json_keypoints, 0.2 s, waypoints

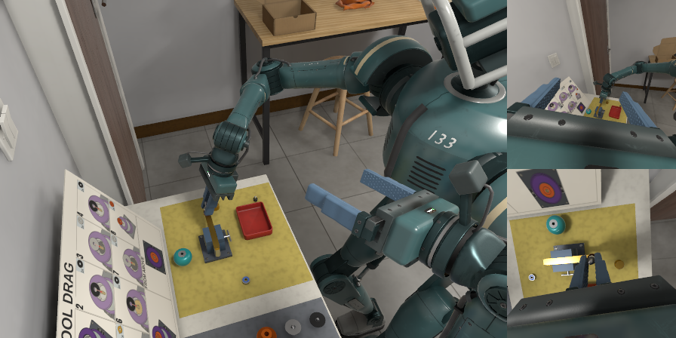R 509 -180 81, 34 4 -94, 11 -99 0, 13. L 368 173 461, 42 -90 -11, -86 -35 -38, 110. Base. Camera 577 486 841, -19 -69 -69, -96 29 -2
{"right": {"points": [468.0, -184.3, 193.3, 507.2, -163.3, 80.6, 511.0, -196.4, 80.7]}, "left": {"points": [317.4, 281.3, 474.7, 312.4, 150.5, 436.3, 423.6, 196.3, 485.6]}, "base": [0.0, 0.0, 0.000]}

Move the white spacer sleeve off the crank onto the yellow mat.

{"right": {"points": [467.9, -184.3, 218.3, 507.4, -164.7, 105.6, 510.9, -195.0, 105.7]}, "base": [-0.2, 0.0, 0.000]}
